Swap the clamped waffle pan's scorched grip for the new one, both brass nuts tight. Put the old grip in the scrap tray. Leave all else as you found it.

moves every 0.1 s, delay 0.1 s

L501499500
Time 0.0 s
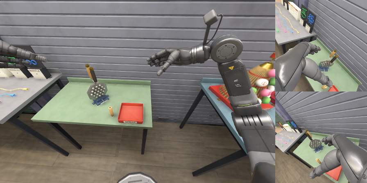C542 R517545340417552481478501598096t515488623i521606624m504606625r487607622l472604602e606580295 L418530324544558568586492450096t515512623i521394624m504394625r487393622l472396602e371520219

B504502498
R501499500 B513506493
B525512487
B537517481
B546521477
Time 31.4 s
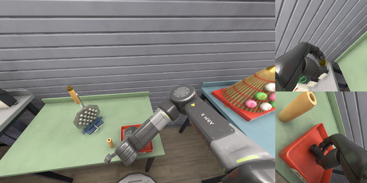C542 R497649309538591514465500594020t516530624i523566625m505565625r490543556l478542551e549571316 L361549310471591529501530405017t516469623i524436625m506438625r490457556l478458550e364571225

hold
hold
Rt499513496 Lt501483495i499509498m500507497
Rt499510497i500495499m500495498
Rt500503499i500498499m500498499
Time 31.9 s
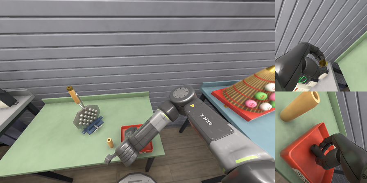C542 R497650309538591514465500594020t515530624i523566625m505565625r490543556l478542551e549572316 L361549310471591529501530405017t515470624i524437625m507439625r490457556l478458550e364571225

Rt501500500i500501500m500501500
Rt501499500i500502500m500501500 Lt501485496i498508497m499506497
Rt501499500i500502500m500502500 Lt501487496
R501499500t500498500i500502500m500502500 Li498507497m500505497
Rt500496500i500504500m500504500 Lt502485496
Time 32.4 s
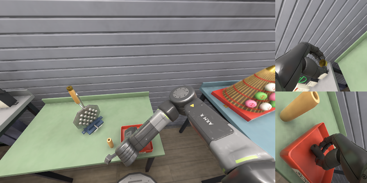C542 R497650309538591514465500594024t516528624i524568625m505567625r490543556l478542551e549571316 L361549310471591529501530405018t515471624i523437625m506439625r490457556l478458550e364571225

Rt500495500i500503500r500499502l500499501 Lt502483495i499508497m500506497
Rt500496500r500498506l501498505 Li499509497
Rt499498500m501501500r500499505l500499504
Rt499499500m501501500l501498503
Rr500500502l501498503
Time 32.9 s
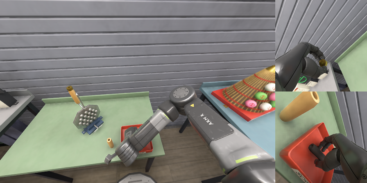C542 R497650309538591514465500594033t515523624i524571625m506571625r490541561l478540555e549571316 L361549310471591529501530405018t515470624i523437625m506438624r490457556l478458550e364571225

R501497500r500500502
R501490500r500500502l500500503
R501481500t500499500r500500502
R501468499r500500502e504484503
R500457499500501501500r500500502e505479503
R497453499498503504500e508477503
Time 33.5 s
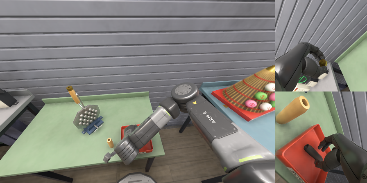C542 R497642309538591514465500594034t515522624i524571625m506571625r490541564l478539559e550567317 L361549310471591529501530405018t515470624i523437625m506438624r490457556l478458550e365571225

R494456499497505507500t500497500i500503500m500503500r500499501e509480502
R491468498496508511500
R489482497496510514500
R488490496496510515500
R488492496497510515500
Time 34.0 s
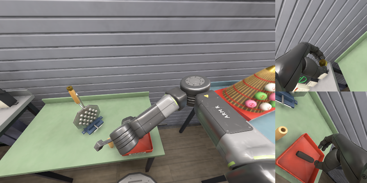C541 R492624308524597506476500597039t515520624i524574625m506574625r490540566l478539559e555560318 L361549310471591529501530405018t515470624i523437625m506438624r490457556l478458550e364571225

R488492496498510515500
R487492496498510516500
R487492496499510516500e500504500
R488492495499510516500e497497500
R488492495500510515500e496500500
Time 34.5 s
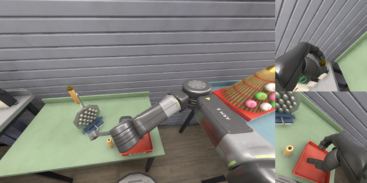C542 R484620306497600500494500600040t515519624i524574625m506574625r490540566l478539559e557564317 L361549310471591529500530405018t515470624i523437625m506438624r490457556l478458550e364571225

R488493495500510515500e495506499
R488494495501510516500e493505499
R486495494502510516500e488500500 Lt502483494m500506498
R478502492502508513500e477505498
R471511490501507510500e467509496
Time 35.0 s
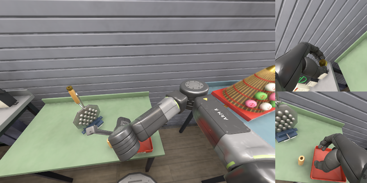C542 R475617303469595504513500599040t515519624i524574625m506574625r490540566l478539559e554564317 L361549310471591529500530405017t515470624i523437625m506438624r490457556l478458550e364571225

R473515491501504506500e468509495
R480513494501502503500
R491507497
hold
hold
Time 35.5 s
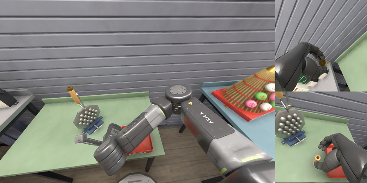C542 R463623300460591508520500598040t515519624i524574625m506574625r490540566l478539559e542569315 L361549310471591529501530405017t515469623i523437625m507438625r490457556l478458550e365571225

R501499500
R500500500
R500506500
R501513500t500503500i500499500m500498500 L501499500
R501516499499499500500i500500501m500499500e501515497
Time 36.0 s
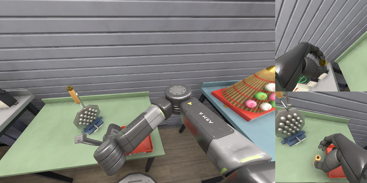C542 R463624300460591508520500598040t515519624i524574625m506574625r490540566l478539559e541569315 L361549310471591529500530405017t515469623i523437625m507438625r490457556l478458550e365571225

R500517499t501508499i500497500m500497499r500501498l501500499e502517497
R501517500500500500500t500499500i500501500m500500501r500501500l501500500
R501516500t500504500i500498500m500497500r500500499
R501515499t500499501m500499501r500500501l500500501
R501512499t500501500i500499500m500499500
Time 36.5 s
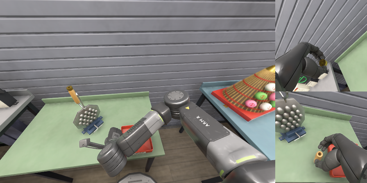C542 R463633300460591508519500598034t515523624i524573625m506572625r490541565l479539559e542576314 L361549310471591529501530405017t515469623i523437625m507438625r490457556l478458550e364571225

R501506500t500508499i500496500m500495499r500500499l500500499
Rt500501500i500499500m500499500r500500501l501500500
Rt500506499i500497499m500497499r500500499l500500499
Rt500499501i500498500m500498501r500500501l500500501
Rt500502500i500492500m500496500
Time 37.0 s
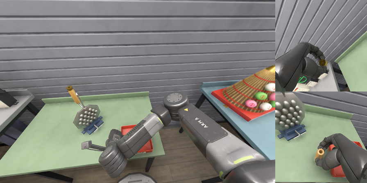C542 R463636300460591508519500598026t515528624i524570625m506569625r490540566l479539559e542577313 L361549310471591529501530405017t515469623i523437625m507438625r490457556l478458550e365571225

Rt500502501i500491501m500496501
Rt500504500i500496500m500495500
Rt500499500i500501500m500495500
Rt500505499i499496499m500498499
Rt501512497i499492498m500496498r500500497l500500498
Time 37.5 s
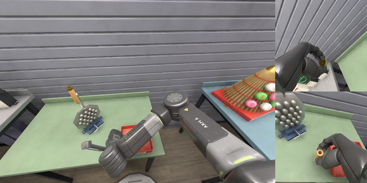C542 R463636300460591508519500598021t515527625i524564626m507563626r490540566l479539560e542577313 L361549310471591529501530405017t515469623i523437625m507438625r490457556l478458550e364571225

Rt501515496i499492498m500496497l501500497
Rr500500497
Ri499492498m499494498r500500497l501501497
Rr500500497
Rr500500497l500500498
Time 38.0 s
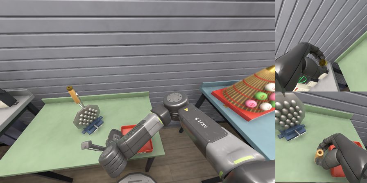C542 R463636300460591508519500598019t515529624i524563626m506563625r490540562l479539556e542577313 L361549310471591529501530405017t515469623i523437625m507438625r490457556l478458550e365571225

Rr500500497l500500498
hold
Rm500495498r500501497l500501498
hold
hold
Rr500501499l500501499
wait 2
R501491500r499501499
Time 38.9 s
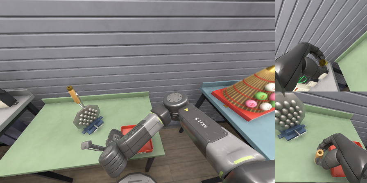C542 R463636300460591508519500598018t515529624i524563626m506563625r490542557l478541552e542577313 L361549310471591529501530405017t515469623i523437625m507438625r490457556l478458550e365571225

R500480500
R499466502500499500500
R496457504500497500500
R493451508500493500500
R490450511500490500500e509470506
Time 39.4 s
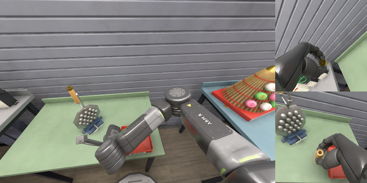C542 R462624301460591507517500598018t515529624i524563626m506563625r490542556l478542551e542570315 L361549310471591529501530405017t515469623i523437625m507438625r490457556l478458550e365571225

R488449513500488500500
R487449514500488501500
R486450515500488501500
R486450515499487501500
R486449514499487501500
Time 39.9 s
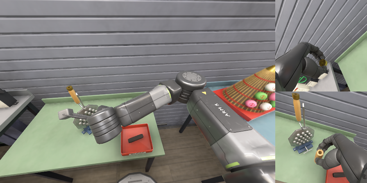C542 R455597308459591498497501600018t515529624i524563626m506563625r490542556l478542551e547554317 L361549310471591529501530405017t515469623i523437625m507438625r490457556l478458550e365571225

R487450514500488501500
R487449514500488501500
R487449514500487500500
R486449514500487500500
R485450515500487501500e490486496
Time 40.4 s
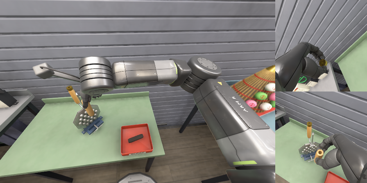C542 R447568316461591487471502596018t515529624i524563626m506563625r490542556l478542551e549538316 L361549310471591529501530405017t515469623i523437625m507438625r490457556l478458550e364571225

R481455518500488501500i498491497l500500499
R477464523500490501500
R473482525500493500500t502514496e474487492
R472498526t502516495i499490497m500494498r500501500e476485490
R478505521t502518495i499489497e481487491
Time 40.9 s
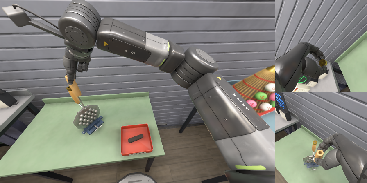C542 R434551327464591479455503589018t515529624i524563626m506563625r490543556l478542551e538532312 L361549310471591529501530405017t515469623i523437625m507438625r490457556l478458550e365571225

R487505514t502518494m500493497e486492494
R495502507i498489496e494494496
hold
hold
hold
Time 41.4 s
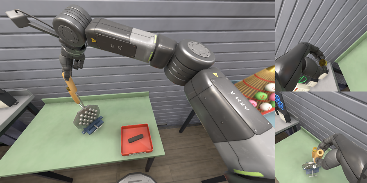C542 R429553332464591479455502589018t515530624i524562626m506563625r490543556l478542551e535529310 L361549310471591529501530405017t515469623i523437625m507438625r490457556l478458550e365571225

R501501498501500500500
R501502498502500499500e499493497
R502503498502500498500e498490496
R502502498502500498500e498491496
R501502498e497494497
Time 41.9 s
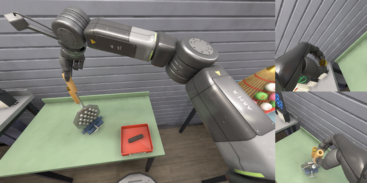C542 R429554332465592481455501589018t515529624i524562625m506563625r490543556l478542551e535527309 L361549310471591529501530405017t515469623i523437625m507438625r490457556l478458550e365571225

R501502498e499494497
R501502499e499494497
R502502499e499495498
R502502499e499498499
R502503499
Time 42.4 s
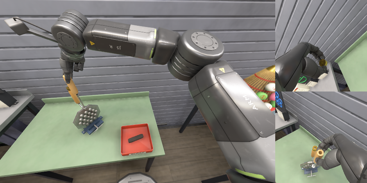C542 R429556332466592482455501589018t515529624i524562625m506563625r490543556l478542551e535523308 L361549310471591529501530405017t515469623i523437625m507438625r490457556l478458550e365571225

hold
hold
R501499499
hold
Lt503483495m500507497
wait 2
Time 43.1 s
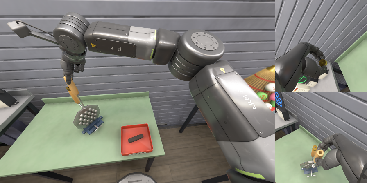C542 R429557332466592482455501589018t515529624i524562625m506563625r490543556l478542551e536524308 L361549310471591529501530405017t516470623i523437625m507438625r490457556l478458550e365571225

R502498498
hold
hold
hold
R501507499
R501517499
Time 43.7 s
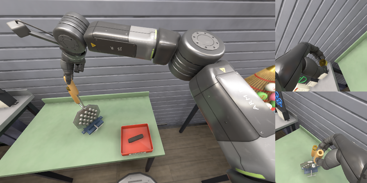C542 R429557332466592482455501589018t515529624i524562625m506563625r490543556l478542551e536524308 L361549310471591529501530405017t516470624i523437625m507438625r490457556l478458550e365571225

R501526500
R502532500
R502535499
R501533498t503518495i497488497
R501526499
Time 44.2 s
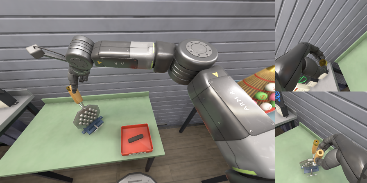C542 R429571332466592482455501589018t515529624i524562625m506563625r490543556l478542551e537530311 L361549310471591529501530405017t516470624i523437625m507438625r490457556l478458550e365571225

R501520499e498515504
R501514499e497516504
R502510499e498514503
hold
hold
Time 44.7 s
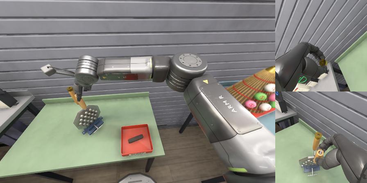C541 R429582332466592482455501589018t515529624i523563626m506563625r490543556l478542551e537538313 L361550310471591529500530405017t516470624i523437625m507438625r490457556l478458550e365572225

R501499499
Lt501483494
Rt502514496i499491497m500496499
Rt500505499i500497499m500498500
Rt500499500i500501500m500501500
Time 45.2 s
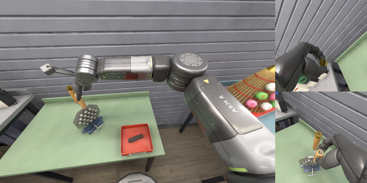C542 R429582332466592482455501589018t516529624i523563626m506563625r490543556l478542551e537537313 L361549310471591529501530405017t516470624i523437625m507438625r490457556l478458550e365571225

Rt500499500
Rt500498500i499502500m500502500
Rt500498500i499502500m500502500
Rt500495500i500507500m500506500r500499501l500499501
Rt500496500i500506500m500504500r500500503l501497503
Rt500498500i501503499r500499504l500499504
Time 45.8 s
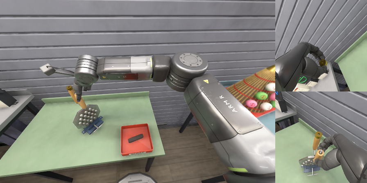C542 R429582332466592482455501589029t515524625i523569626m506568625r490543557l478541551e537537313 L361549310471591529501530405017t516470623i523437625m507438625r490457556l478458550e365571225

Rr500497505l501499503
Rt500501500r500498506l501500505
hold
R501497499i500499500l500500503
R502488499r500500502l500500502
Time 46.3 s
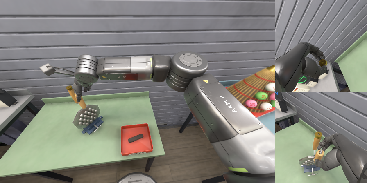C542 R429582332466592482455501589030t515524625i524570625m506569625r490541565l479539558e537537313 L361549310471591529501530405017t516470623i523437625m507438625r490457556l478458550e365571225

R503478499
R505466500
R509459501501500500500
R524464501506500499500
R541475501510500498500 L503499499
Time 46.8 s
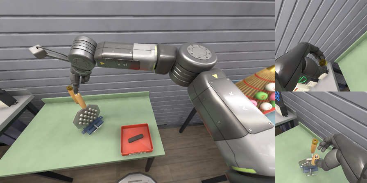C542 R432567332466592483455499589030t515524625i524569625m506569625r490540566l478539559e538531312 L361549310471591529501530405017t516470623i523437625m507438625r490457556l478458550e365571225

R553484502513501497500 L510500502499499499500
R557488502514501497500 L519501505497498498500
R557490502514501497500 L530503509496497496500
R557490502514502496500 L539506513495496494500
R557491502514503496500 L546507515494496493500
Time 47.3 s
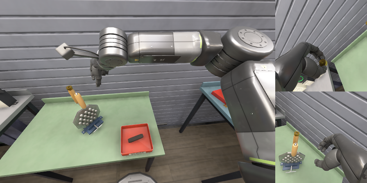C542 R459560334470595507456480588030t515524625i524569625m506569625r490540566l478539559e562522311 L370551313474594524505526404017t516470623i523437625m507438625r490457556l478458550e364565224

R556491502514503497500 L548508515493495493500
R553492501513502497500 L550509516493494492500e512422501
R548493501511502497500 L551509517494494491500
R536495502509502498500 L551509518495494491500
R523497502506502498500 L550510518495494491500
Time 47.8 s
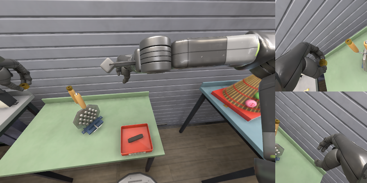C542 R486556337476592531459461583030t515524625i524569625m506569625r490540566l478539559e586521304 L395556321486598510518512402017t516469623i523437625m507438625r490457556l478458550e367528223

R510498501 L549511517495494491500
L548513516495495492500
L545517515497496493500
L540521513498497495500
R501499499 L531519509
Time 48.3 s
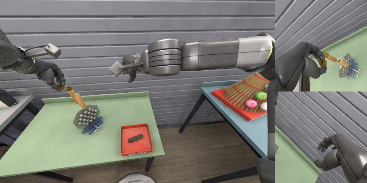C542 R490556337478591534459459582030t515524625i524569625m506569625r490540566l478539559e591521301 L420564329498600501528501404017t516469623i523437625m507438625r490457556l478458550e380506239

L521515506
R501499499 L511508502500500499500
hold
hold
L500498499501500500500
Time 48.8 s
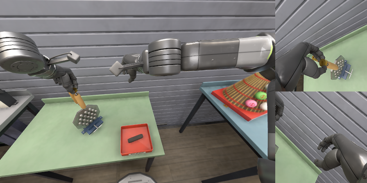C542 R490556337478591534459459582030t515524625i524569625m506569625r490540566l478539559e591521301 L428570331500600499529499404017t516469623i523437625m507438625r490457556l478458550e386502248

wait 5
L500499500
hold
L500499499
hold
hold
L501501499
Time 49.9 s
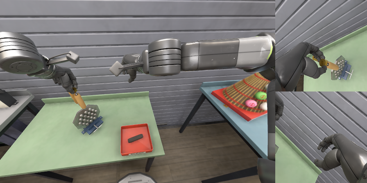C542 R490556337478591534459459582030t515524625i524569625m506569625r490540566l478539559e591521301 L427570331500600500529500404017t516469623i523437625m507438625r490457556l478458550e386503247

L502503500
L502503500
L501502500
L501502499
L501502499
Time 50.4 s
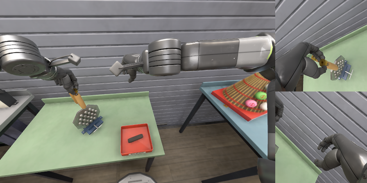C542 R490556337478591534459459582030t515524625i524569625m506569625r490540566l478539559e591521301 L427572331500600500529500404017t516469623i523437625m507438625r490457556l478458550e386503248

L500503499
L500503499
hold
hold
hold
L501500499500503501500
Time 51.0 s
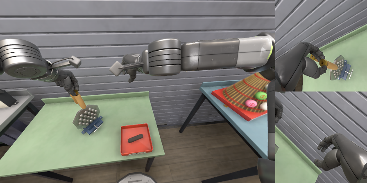C542 R490556337478591534459459582030t515524625i524569625m506569625r490540566l478539559e591521301 L427573331500600500529500404017t516470623i523437625m507438625r490457556l478458550e385503249

L501502499500507501500
L501502499500513500500
L500500499500521500500
L500500499500531500500
L500500499500537500500t501485495i499509498m499506498
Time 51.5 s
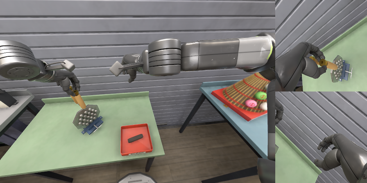C542 R490556337478591534459459582030t515524625i524569625m506569625r490540566l478539559e591521301 L427574331499600500504500400017t516469623i523436625m507438625r490457556l478458550e381507247

L501500499500535500500t500493498i499504499m500503499
L501500500500529500500t500501500i499500500m501500500
L500499504500519500500t500502500i500499500m501499500
L500499510t500502500i500499500m500498500
L500499514t499501500i500498500m500497500
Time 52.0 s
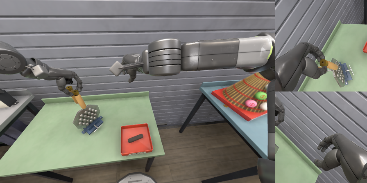C542 R490556337478591534459459582030t515524625i524569625m506569625r490540566l478539559e591521301 L427574332499600500456500410022t516473624i523435625m507437625r490457556l478458550e374518245

L501499515i500499500
L503499515t500495499
L508499514t502493499
L513499509t503492499
L516498503t505492499
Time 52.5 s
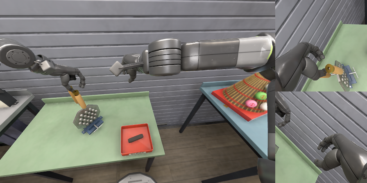C542 R490556337478591534459459582030t515524625i524569625m506569625r490540566l478539559e591521301 L428574339500600500456500410027t513475624i523434625m507434625r490457556l478458550e377517251

L515498497t505495499
L513498492
L509499488t504501500
L504499485t503504501
L498499486t502505501
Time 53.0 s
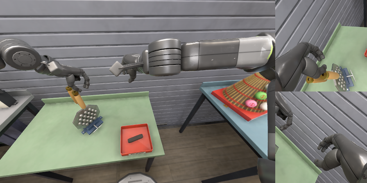C542 R490556337478591534459459582030t515524625i524569625m506569625r490540566l478539559e591521301 L434574337499600500456500410018t517467622i523434625m507434625r490457556l478458550e379514252

L493500489t500506502
L489500493t498507502
L486499497t496507502
L486499503t494506501
L488500509t491504500
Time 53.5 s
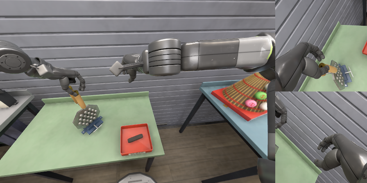C542 R490556337478591534459459582030t515524625i524569625m506569625r490540566l478539559e590521301 L429574333500600500456500410026t522475624i523434625m507434625r490457556l478458550e375517248

L493500514t491499499
L499499516t493495499
L507498513t496493499
L512498509t500493499
L514498504t502493499
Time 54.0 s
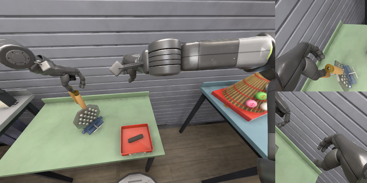C542 R490556337478591534459459582030t515524625i524569625m506569625r490540566l478539559e591521301 L428574339500600500456500410028t510477624i523434625m507434625r490457556l478458550e377517251

L514499499t504494499
L513499493t506496499
L510499488500500500500t506499500e498501497
L505500485t506502501
L499500485t504505501
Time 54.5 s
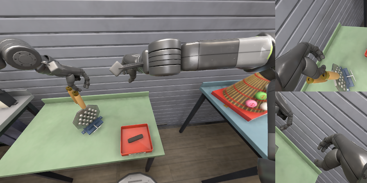C542 R490556337478591534459459582030t515524625i524569625m506569625r490540566l478539559e591521301 L434574337500600500456500410018t515467622i523434625m507434625r490457556l478458550e378515252

L494500488t502506501
L489500491t500508502
L487500492t497508502
L486499492
L489499494t494504501
